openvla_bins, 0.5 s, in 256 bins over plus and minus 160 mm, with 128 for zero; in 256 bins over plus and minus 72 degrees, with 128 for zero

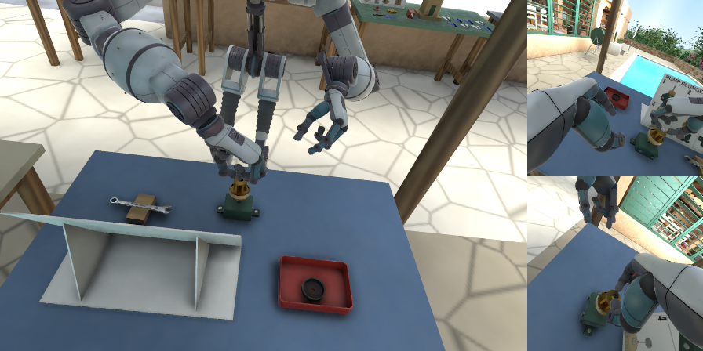R -62 11 813, -11 72 68, 97 22 -8, 7, tips 24 39 133, 26 78 136, 9 55 93. L 120 -93 862, -72 69 11, -52 -63 58, 26, tips 22 -26 153, 22 -90 155, 9 -54 92. Camera 716, 10 -71 -69

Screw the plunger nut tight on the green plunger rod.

128 129 130 138 65 67 10 128 130 128 128 125 128 128 128 128 128 128 128 128 128 128 55 128 128 128 128 128 128 128 128 128
